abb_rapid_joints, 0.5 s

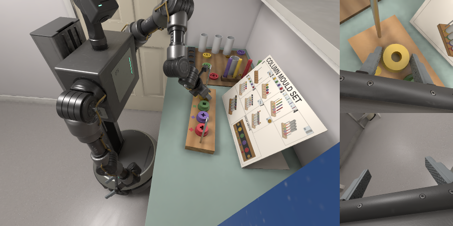R joints -2 6 -22 34 -67 -106 79, 16 -327 367, -71 -60 -37, -47 79 -39, 110. L joints 132 -17 -127 105 -72 13 63, 523 77 918, 46 45 -77, 70 -71 0, 57. Torso joints 585. Base. Camera 447 -599 1487, -11 66 -74, 98 18 2
T_ROB_R: MoveAbsJ [-1.9,6.0,-22.1,34.2,-66.8,-105.9,79.1], vmax, fine, tool0;
T_ROB_R: g_MoveTo 110.0;
T_ROB_L: MoveAbsJ [131.9,-17.2,-127.4,105.1,-71.8,13.1,63.0], vmax, fine, tool0;
T_ROB_L: g_MoveTo 57.1;
Set_torso [584.6];
Set_base [0.0,0.0,0.0];

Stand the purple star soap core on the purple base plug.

T_ROB_L: MoveAbsJ [136.4,-14.1,-125.0,106.0,-71.8,14.7,57.6], vmax, fine, tool0;
